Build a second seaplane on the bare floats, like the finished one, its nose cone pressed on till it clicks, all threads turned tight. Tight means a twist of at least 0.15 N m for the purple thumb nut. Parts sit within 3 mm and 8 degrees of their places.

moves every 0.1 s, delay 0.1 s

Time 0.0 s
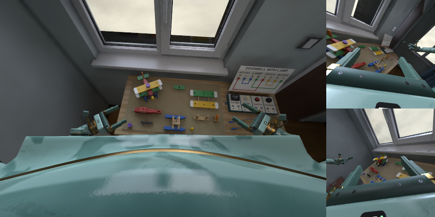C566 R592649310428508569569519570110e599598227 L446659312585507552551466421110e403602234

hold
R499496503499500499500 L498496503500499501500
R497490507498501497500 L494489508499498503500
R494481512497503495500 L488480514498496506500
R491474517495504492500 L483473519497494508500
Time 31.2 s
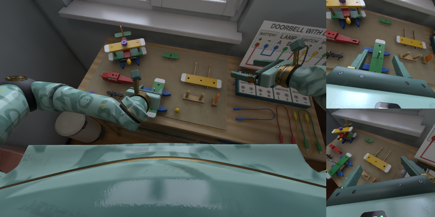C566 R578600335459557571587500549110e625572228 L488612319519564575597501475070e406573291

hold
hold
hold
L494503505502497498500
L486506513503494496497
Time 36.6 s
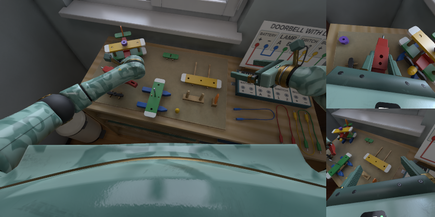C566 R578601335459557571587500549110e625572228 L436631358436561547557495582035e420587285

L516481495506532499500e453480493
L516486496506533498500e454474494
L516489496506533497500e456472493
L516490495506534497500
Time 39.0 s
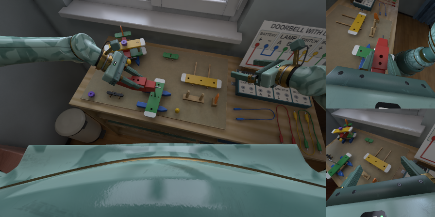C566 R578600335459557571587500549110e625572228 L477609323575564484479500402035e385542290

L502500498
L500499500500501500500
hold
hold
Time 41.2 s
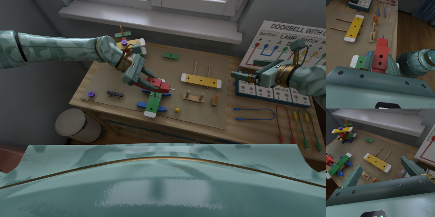C566 R578600335459557571587500549110e625572228 L491614325574565481475501403035e397546298

hold
L501500500
hold
L500500501
L499500500
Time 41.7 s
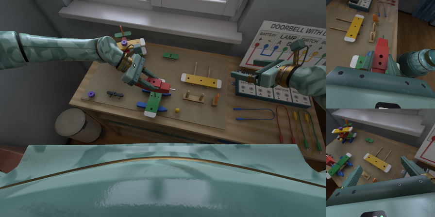C566 R578600335459557571587500549110e625572228 L491615326574565481475501403035e398546298

hold
L499500499
L500500499
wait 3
L500500500
L500502500
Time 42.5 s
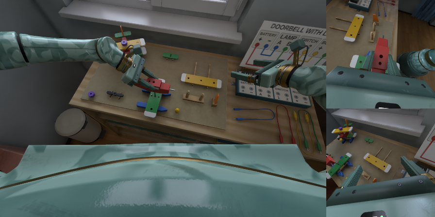C566 R578600335459557571587500549110e625572228 L491615325574565481475501403035e398547298

L500504499
L499504499
L499503500
L499502500
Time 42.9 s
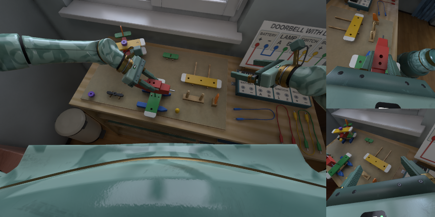C566 R578600335459557571587500549110e625572228 L491617325574565481475501403035e398548298

hold
L500501499
hold
L501500500
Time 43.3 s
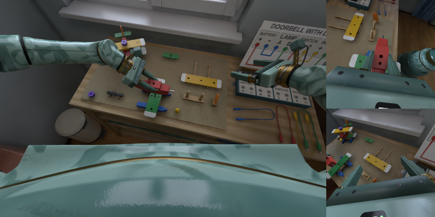C566 R578600335459557571587500549110e625572228 L491618325574565481475501403035e398548298

hold
L500500501
hold
L499499500
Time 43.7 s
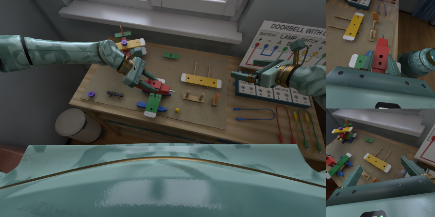C566 R578600335459557571587500549110e625572228 L491618326574565481475501403035e398549298

L499500499
hold
L500500499
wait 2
L500505500
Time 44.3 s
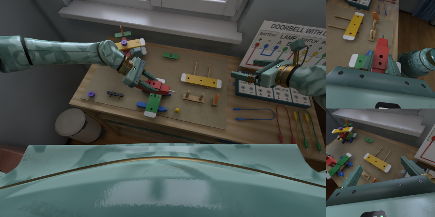C566 R578600335459557571587500549110e625572228 L491618325574565481475501403035e398549298

L500512500
L500518499
L500521500
L500518500e507509501
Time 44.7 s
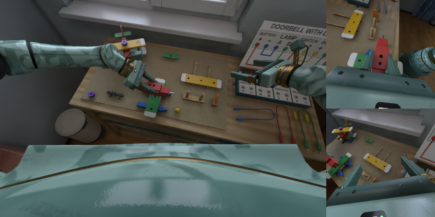C566 R578600335459557571587500549110e625572228 L491623325574565481475501403035e399552298

L500514500
L499508500
L499505499
L500503500
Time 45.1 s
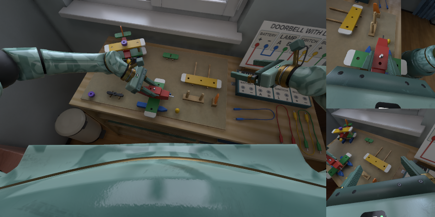C566 R578601335459557571587500549110e625572228 L491629325574565481475501403035e402556298

L500503500
hold
L500500499
hold
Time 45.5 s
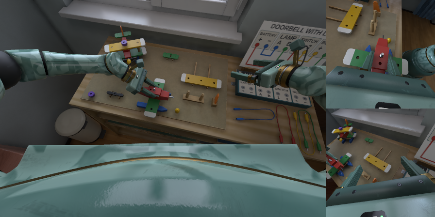C566 R578601335459557571587500549110e625572228 L491631325574565481475501403035e402557298

hold
L500501500
L500502500
L500502500
L500502500500500500514
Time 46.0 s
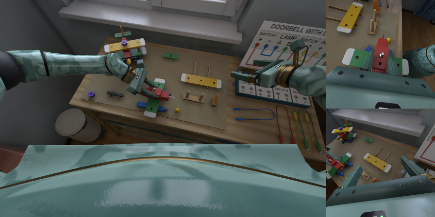C566 R578601335459557571587500549110e625572228 L491632325574565481475501403035e402557298

hold
hold
hold
hold
hold
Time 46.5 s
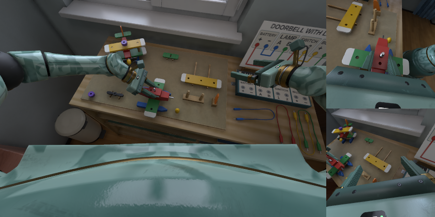C566 R578601335459557571587500549110e625572228 L491632326574565481475500403035e403558298

hold
hold
L499499500
L498492500
L497484500
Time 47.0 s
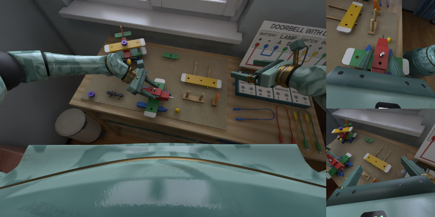C566 R578601335459557571587500549110e625572228 L491632326574565481475500403049e403558297

L496476500
L496471500
L496469500
L497469500
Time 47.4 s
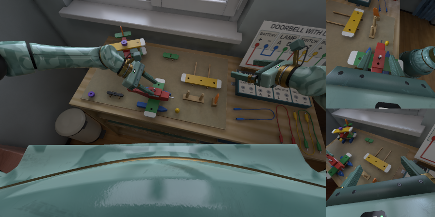C566 R578601335459557571587500549110e625572228 L490623326574565482475501403049e399552298

L499475500
L500482500
L500490500
L500496500
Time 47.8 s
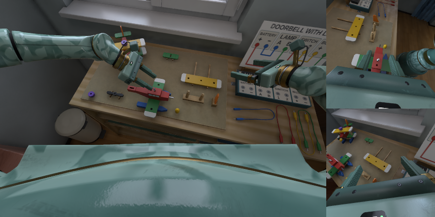C566 R578601335459557571587500549110e625572228 L489612326574565482475501403049e396545297

hold
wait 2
R496506498 L493496499500497500500
R492514495500499500484 L484492499500494500500
R486522492500497500500 L473488499500490499500
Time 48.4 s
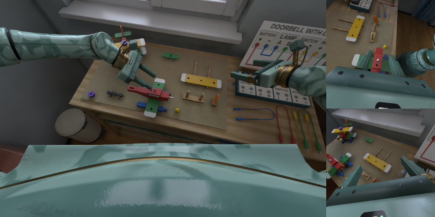C566 R578602335459557571587500549110e625573228 L488611326574565482477500403049e394544296

R481528489500496500460 L465485500501487499500e466484474
R473533484500495499460 L455484500501481499500
R467536480500493499472 L448483501500476498500
R464536479500492499500 L443484501500471497500
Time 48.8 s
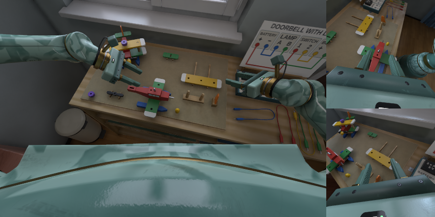C566 R571611331456557569585500553054e621579225 L476606326576564495492502400049e381538286

R466536481500493499500 L442487502501469498500
R473535485499495500500 L441488502501468498500
R481532489499497500500 L441488501501469497500
R488524493500498500500 L439487501501468497500
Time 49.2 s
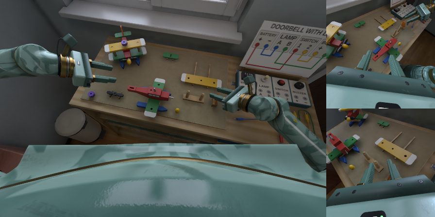C566 R556629323450558564578499562038e614586223 L449599328572561533540502409049e365533262

R493517495 L438488501500468498500
R497508497 L439491500500471498500
R499503499 L440495500500474499500e498508454
L447500499500480499500e501504466
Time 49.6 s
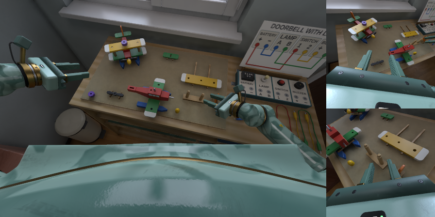C566 R552636320449558563577499563038e611590222 L423594328552558562576501436049e359536236

L455504499500486500500
L466504500500490500500
L477503500500494500500
L488502500500497500500
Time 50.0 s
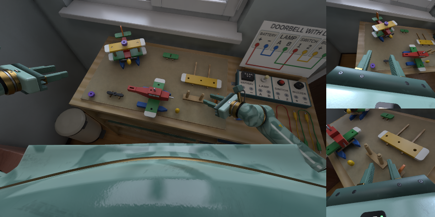C566 R552637320449558563577499563038e611590222 L404595328537557573589500455049e360537225

hold
hold
hold
R496503504
